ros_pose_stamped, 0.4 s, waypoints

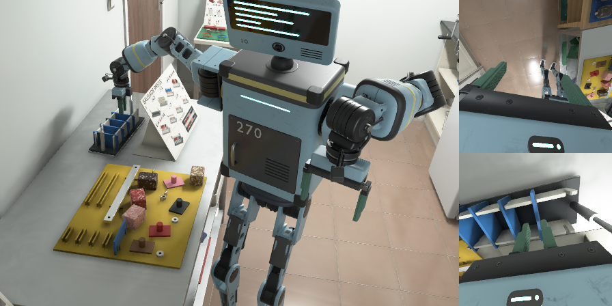R -126 -804 109, 1 0 -100, -94 -34 -1, 23. L 479 354 506, 0 0 -100, 0 -100 0, 110. Base. Camera 1300 545 1130, -74 -40 -54, -52 85 7
right_pose: {position: {x: -0.1257, y: -0.8045, z: 0.1090}, orientation: {x: -0.819, y: 0.574, z: -0.001, w: 0.003}}
right_gripper: {position: 0.0228}
left_pose: {position: {x: 0.4786, y: 0.3542, z: 0.5057}, orientation: {x: -1.000, y: 0.000, z: 0.000, w: 0.000}}
left_gripper: {position: 0.1100}
base: {forward: 0.0000, left: 0.0000, turn_left: 0.000}

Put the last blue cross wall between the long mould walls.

right_pose: {position: {x: 0.0030, y: -0.7235, z: 0.1168}, orientation: {x: -0.898, y: 0.439, z: 0.000, w: 0.002}}
right_gripper: {position: 0.0279}
left_pose: {position: {x: 0.4790, y: 0.3545, z: 0.5053}, orientation: {x: -1.000, y: -0.001, z: 0.000, w: 0.000}}
